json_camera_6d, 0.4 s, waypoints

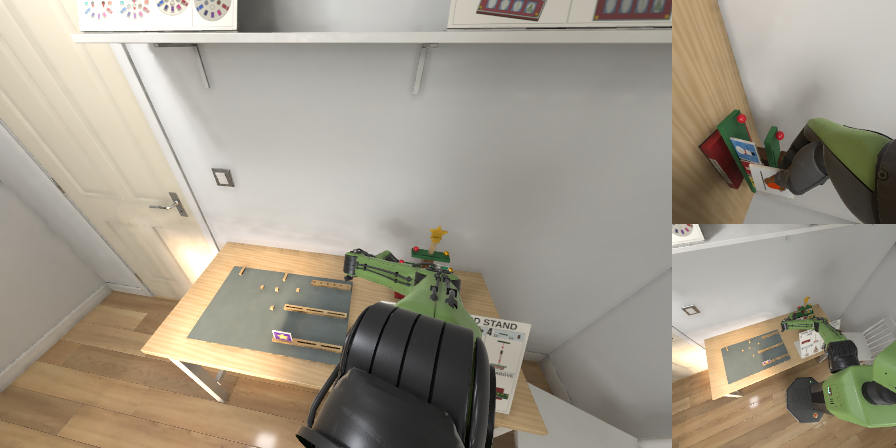R 233 187 856, 79 59 20, 28 -62 73, 0, tips 15 41 124, 16 55 125, 7 45 63, -10 43 56. Base. Head -60 39. Camera 881, 0 -78 -63
{"arm": {"position": [0.233, 0.187, 0.856], "rotation": [-0.550, 0.521, 0.652, 0.280, -0.621, 0.732], "gripper": 0.000, "thumb": [0.015, 0.041, 0.124], "index": [0.016, 0.055, 0.125], "middle": [0.007, 0.045, 0.063], "ring": [-0.010, 0.043, 0.056]}, "base": [0.000, 0.000, 0.000], "head": [-1.053, 0.677]}

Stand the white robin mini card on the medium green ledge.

{"arm": {"position": [0.275, 0.167, 0.844], "rotation": [-0.496, 0.520, 0.695, 0.212, -0.704, 0.678], "gripper": 0.000, "thumb": [0.016, 0.047, 0.122], "index": [0.018, 0.047, 0.122], "middle": [0.007, 0.044, 0.063], "ring": [-0.010, 0.042, 0.056]}, "base": [0.000, 0.000, 0.002], "head": [-1.051, 0.677]}
